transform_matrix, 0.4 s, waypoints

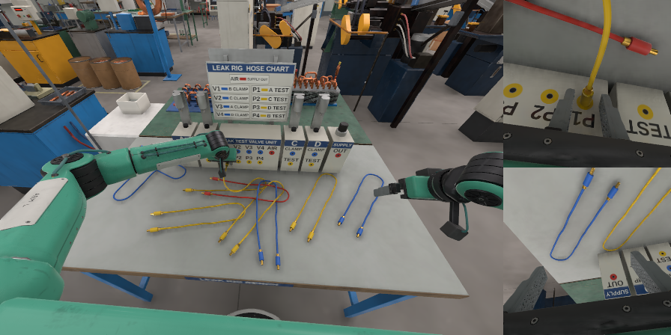R 470 -384 1048, 50 -1 -87, 0 100 0, 110. L 731 160 884, 48 0 -88, -1 100 0, 33. Base. Camera 136 4 1462, 70 5 -71, 7 -100 0
right matrix: -0.866 0.005 0.501 0.470 0.002 1.000 -0.005 -0.384 -0.501 -0.003 -0.866 1.048; gripper: 0.110
left matrix: -0.878 -0.010 0.479 0.731 -0.011 1.000 0.000 0.160 -0.479 -0.005 -0.878 0.884; gripper: 0.033
base: 0.000 0.000 0.000

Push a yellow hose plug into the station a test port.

right matrix: -0.865 0.005 0.501 0.470 0.002 1.000 -0.006 -0.384 -0.501 -0.005 -0.865 1.048
left matrix: -0.824 -0.344 0.450 0.693 -0.304 0.939 0.161 0.183 -0.478 -0.004 -0.878 0.911; gripper: 0.035
